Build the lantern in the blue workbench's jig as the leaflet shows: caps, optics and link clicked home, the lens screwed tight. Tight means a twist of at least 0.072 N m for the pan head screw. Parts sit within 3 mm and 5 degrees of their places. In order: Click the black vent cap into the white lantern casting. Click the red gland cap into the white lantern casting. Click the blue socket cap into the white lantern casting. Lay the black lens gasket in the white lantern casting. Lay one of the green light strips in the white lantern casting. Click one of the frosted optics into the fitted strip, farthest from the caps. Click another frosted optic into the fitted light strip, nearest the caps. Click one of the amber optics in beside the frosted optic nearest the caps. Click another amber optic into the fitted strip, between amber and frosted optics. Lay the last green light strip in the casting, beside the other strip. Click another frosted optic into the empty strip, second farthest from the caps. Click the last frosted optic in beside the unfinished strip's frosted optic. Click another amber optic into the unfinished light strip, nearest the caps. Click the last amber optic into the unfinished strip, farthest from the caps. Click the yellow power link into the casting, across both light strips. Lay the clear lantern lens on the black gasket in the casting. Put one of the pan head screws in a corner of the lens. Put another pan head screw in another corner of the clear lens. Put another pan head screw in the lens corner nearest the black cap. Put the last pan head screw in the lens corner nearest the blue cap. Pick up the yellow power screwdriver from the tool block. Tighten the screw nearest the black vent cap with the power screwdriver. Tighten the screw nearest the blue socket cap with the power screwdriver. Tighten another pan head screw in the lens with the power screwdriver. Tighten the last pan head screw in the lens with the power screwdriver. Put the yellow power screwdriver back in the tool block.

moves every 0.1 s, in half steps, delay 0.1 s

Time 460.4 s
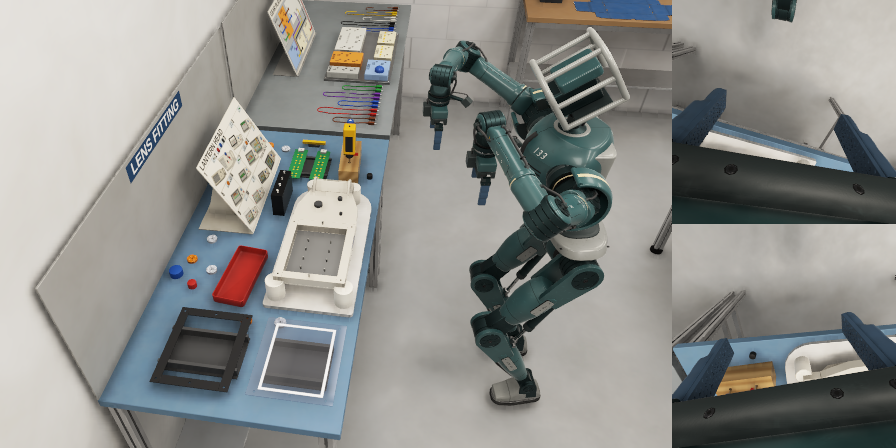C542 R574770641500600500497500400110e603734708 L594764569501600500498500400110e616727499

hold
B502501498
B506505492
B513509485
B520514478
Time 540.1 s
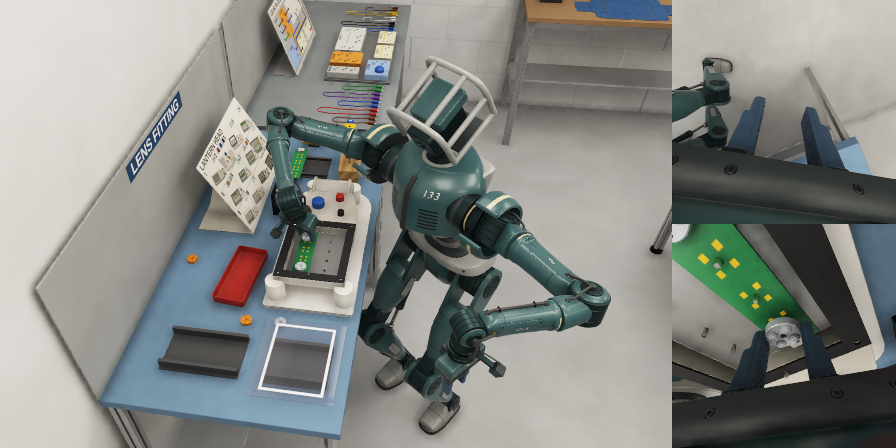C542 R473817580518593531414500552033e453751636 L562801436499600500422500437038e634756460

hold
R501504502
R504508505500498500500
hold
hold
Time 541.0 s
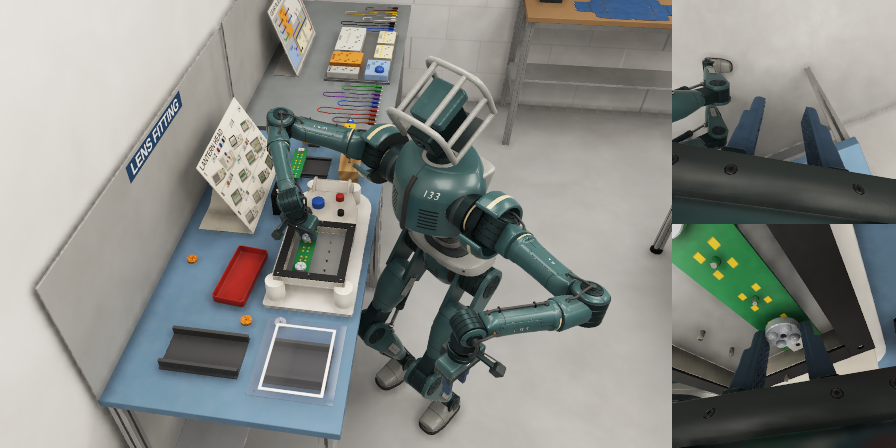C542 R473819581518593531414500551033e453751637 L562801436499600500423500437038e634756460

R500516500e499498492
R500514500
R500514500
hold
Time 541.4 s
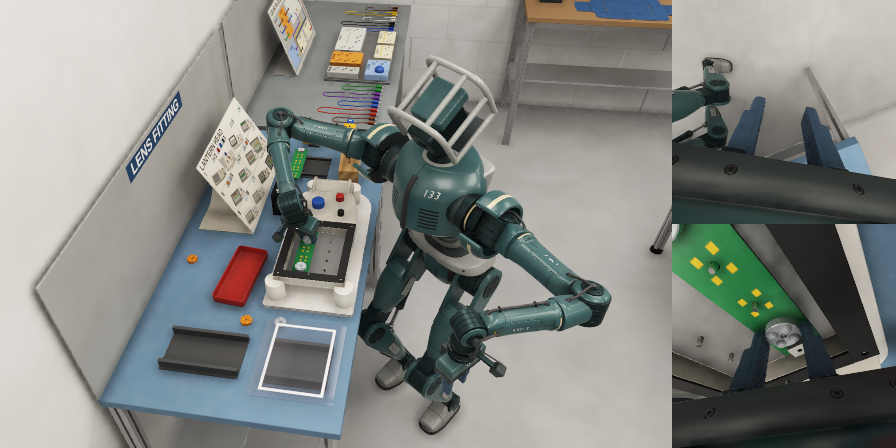C542 R473820581518593531414500551033e452751636 L563801436499600500423500437038e634756460

hold
R498508501
R498502501
R498500501
R500498500
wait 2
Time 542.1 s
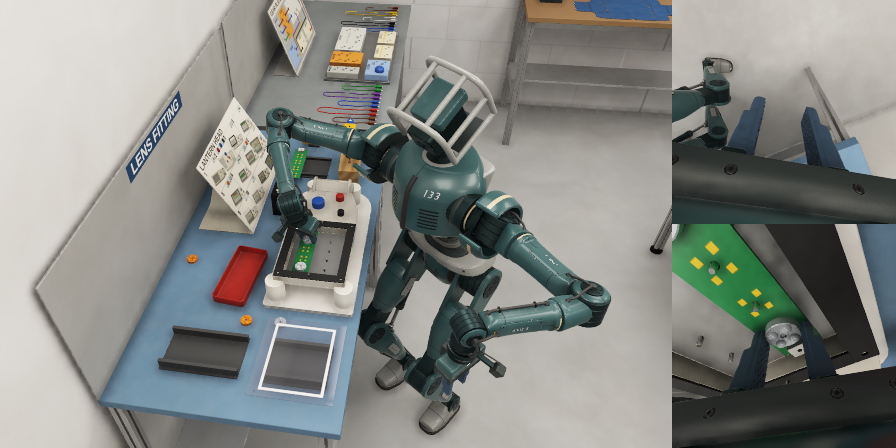C542 R473820581518593531414500551033e452751636 L562801436499600500423500437038e634756460

hold
R498500501500500500514
R498502501500500500509
R500502500
hold
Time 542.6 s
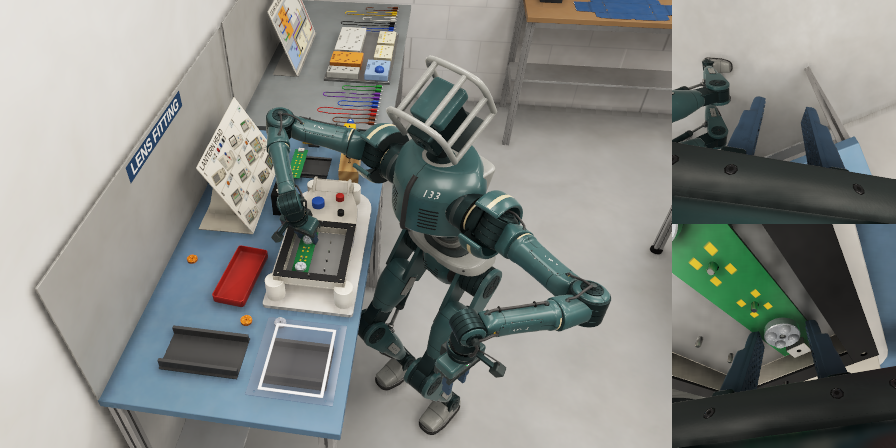C542 R473821581518593531414500551042e452751636 L562801436499600500423500437038e634756460

hold
hold
R500486500
R496468501500498500504
R479458501500490500500
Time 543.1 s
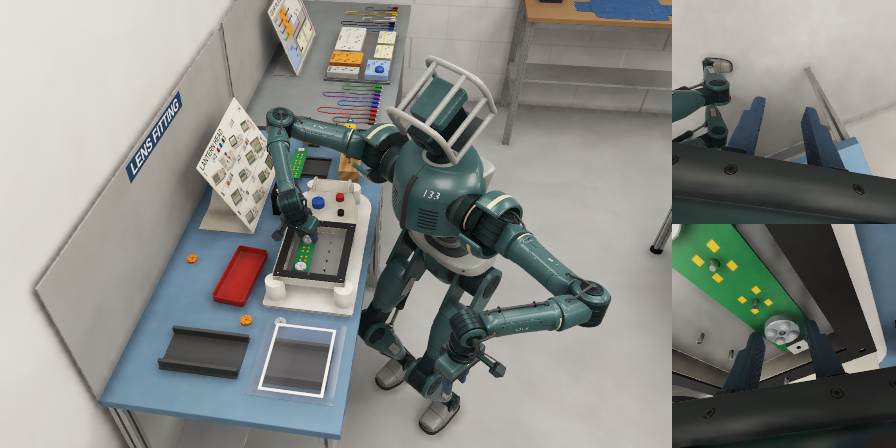C542 R473818581518593531414500551042e452751636 L562801436499600500422500437038e634756460

R460456500498480501500
R447466500498472501500
R442480500496468501500
R441490500496466501500
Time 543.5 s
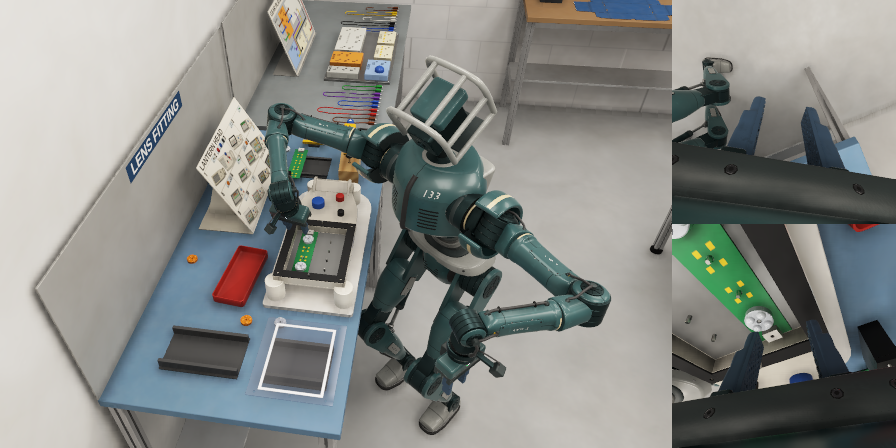C542 R464810581512594532407500536045e453748638 L562801436499600500423500437038e634756460

R441496500497466503500
R442498500497466503500
R441500500498464501500
R441502500497464499500
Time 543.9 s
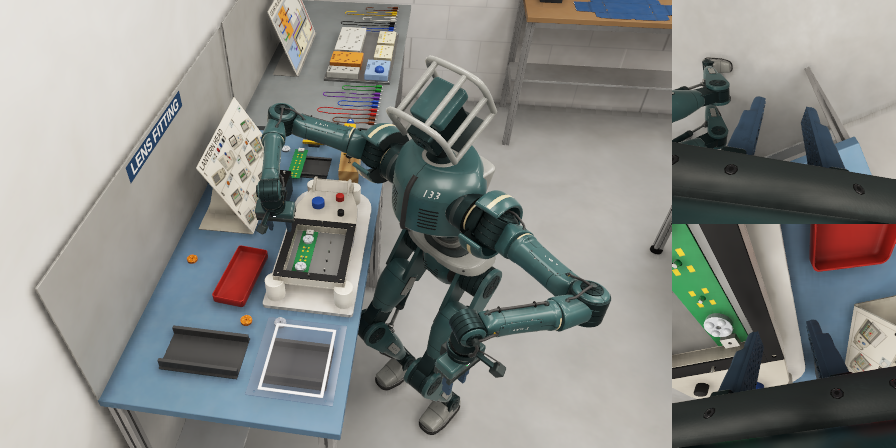C542 R451809581503595531400500510045e453749638 L563801436499600500423500437038e634756460

R440502499496466499500e501498504
R440502499496466501500e501498504
R440504499496464501500e501500502
R442506498496464499500
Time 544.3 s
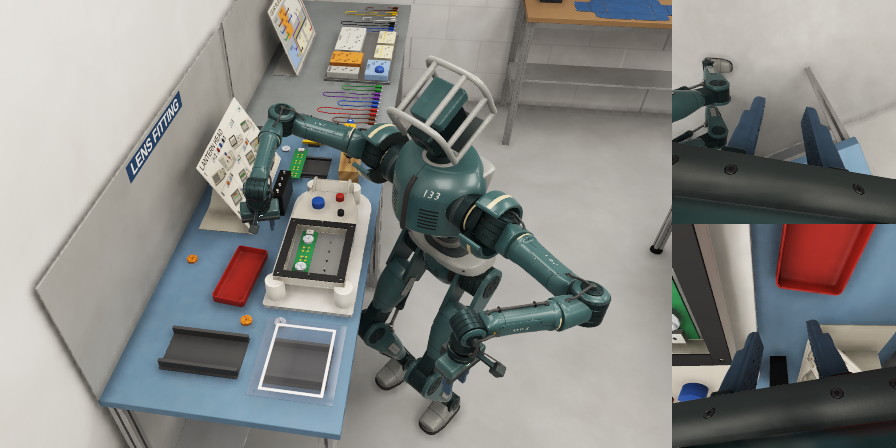C542 R437810581495596529402500483045e453749638 L563801436499600500423500437038e634756460

R442506500497466499500
R442508500497466499500
R442508498496464499500
R444508497496464499500
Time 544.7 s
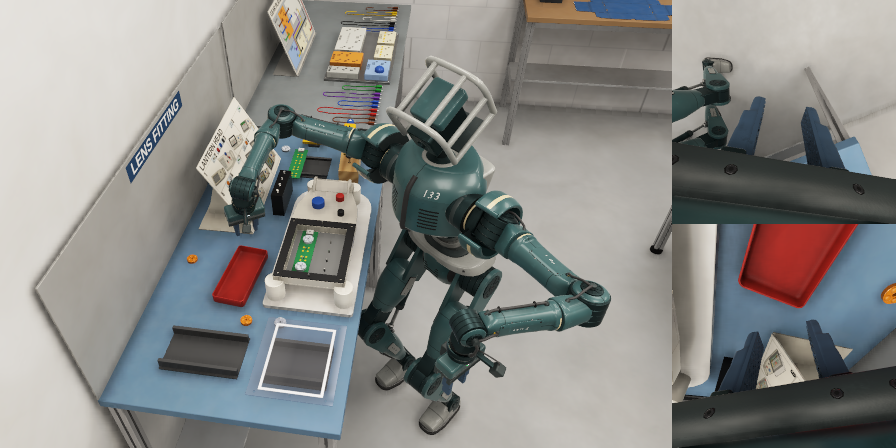C542 R424811580490597524410501457045e453750638 L562801436499600500423500437038e634756460

R444508499497466499500
R442510500497466499500
R442512498497464499500
R444512497497464499500
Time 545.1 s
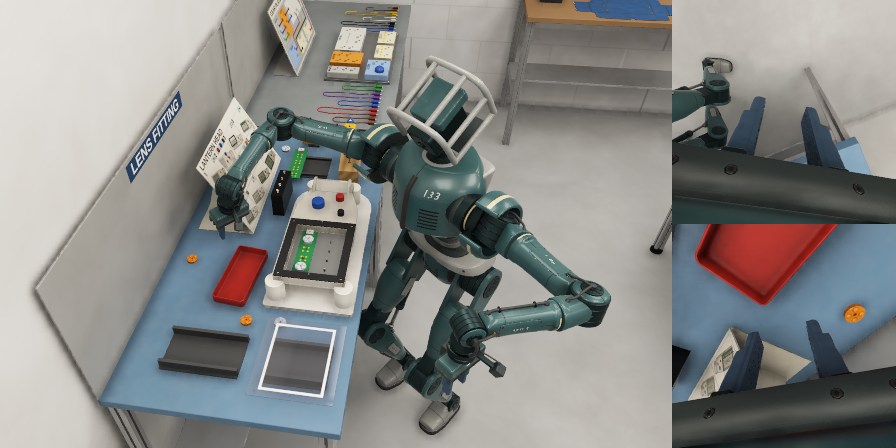C542 R411813580485597518424501435045e453752637 L562801436499600500423500437038e634756460

R444512497497466499500
R444512499497466499500
R444514499497464497500
R446516498499464496500
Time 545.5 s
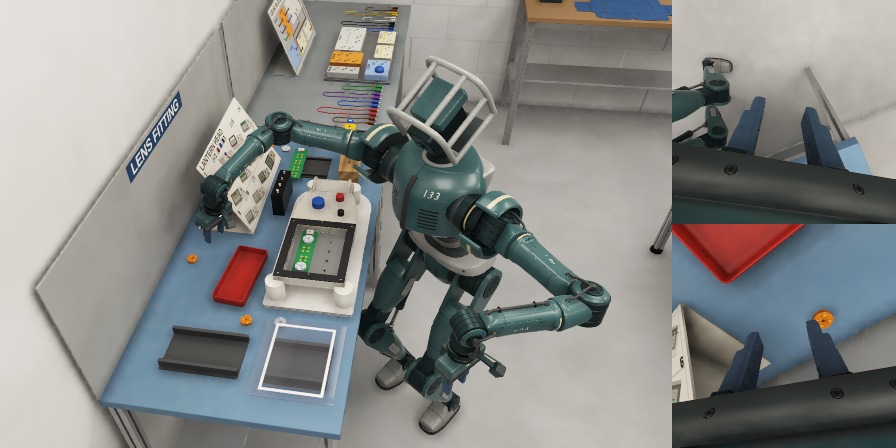C542 R399816579483598512445500417045e452754634 L562801436499600500423500437038e634756460

R446516498499466498500
R446518498499466498500
R449520500499466496500
R449524500499468498500
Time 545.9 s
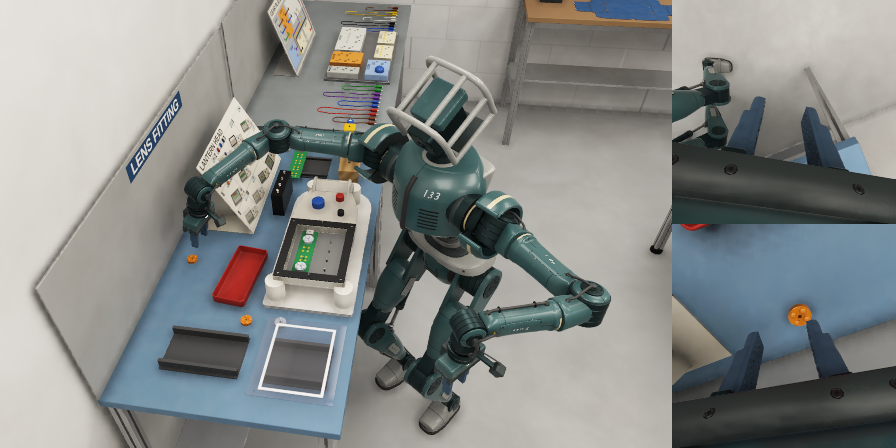C542 R387820579484598506469501405045e450757628 L563801436499600500423500437038e634756460

R453530500499472498500
R468536499
R483538500500496500500
R494524500
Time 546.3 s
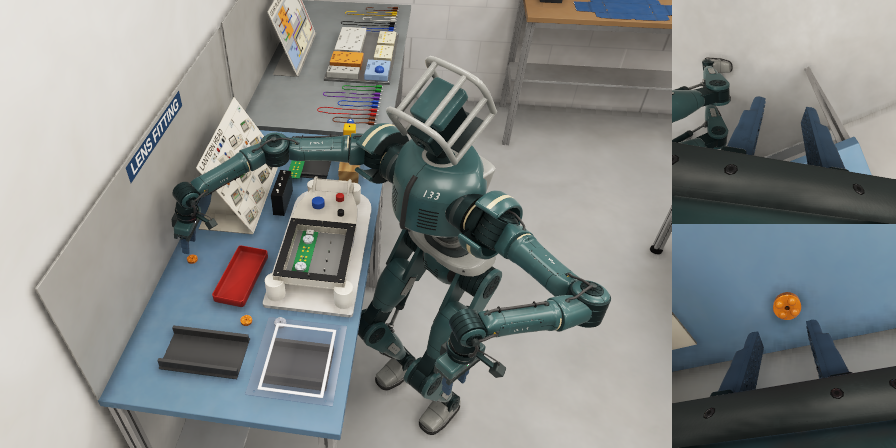C542 R378827579485599503484500401045e449762618 L562801436499600500423500437038e634756460

hold
hold
hold
hold
R500514494
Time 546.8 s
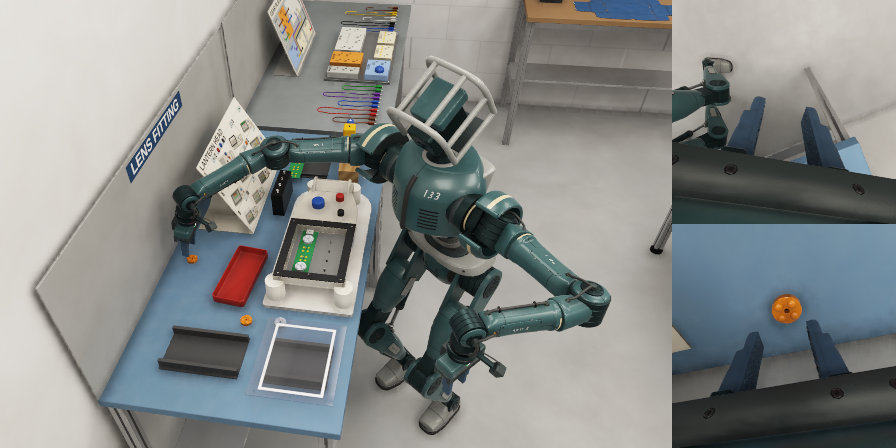C542 R378829579485599503484500401045e449764617 L562801436499600500423500437038e634756460

R500528489
R501534491
R501534496
R499532498
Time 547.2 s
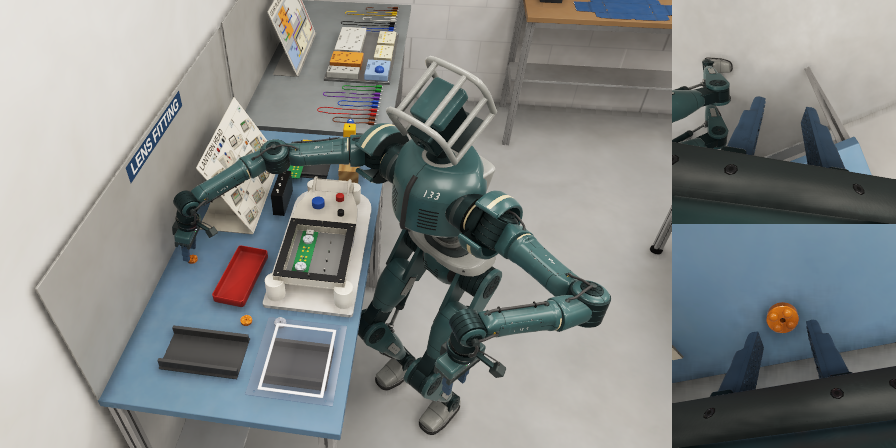C542 R378834577485599503484500401045e449767615 L562801436499600500423500437038e634756460

R500526500
R500514500
hold
R500502500500498500460
